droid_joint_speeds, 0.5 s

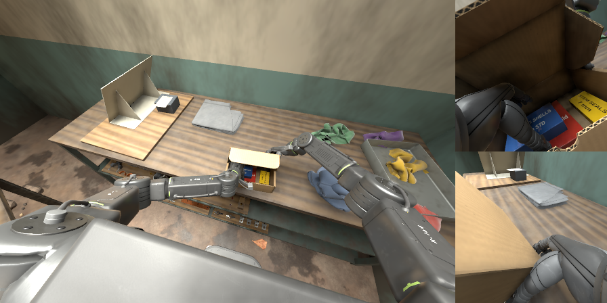R joints 60 19 -80 44 108 -56 -15, 567 -77 865, -51 29 -81, 76 59 -27, 81, tips 17 -13 102, 18 89 104, 3 89 105, -10 90 102, -24 88 86. L joints 32 29 -75 100 -19 -59 97, 502 35 859, 34 -24 -91, -94 -8 -32, 75, tips 12 6 105, 17 -80 107, 3 -84 105, -10 -85 102, -23 -84 88. Torso joints 826. Base. Head 15 53. Camera 125 18 1488, 59 15 -80, 25 -97 0

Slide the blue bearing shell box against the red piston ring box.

[0.00, 0.00, 0.00, 0.00, 0.00, 0.00, 0.00, 0.08, 0.000, 0.000, 0.000, 0.000, 0.000, 0.000, 0.000, 0.000, 0.000, 0.000, 0.000, 0.000, 0.000, 0.000, 0.000, 0.03, -0.01, 0.00, -0.06, 0.14, 0.05, -0.06, 0.06, 0.000, 0.000, 0.000, 0.000, 0.000, 0.000, 0.000, 0.000, 0.000, 0.000, 0.000, 0.000, 0.000, 0.000, 0.000, 0.000, 0.000, 0.000, 0.000, 0.00, 0.00]
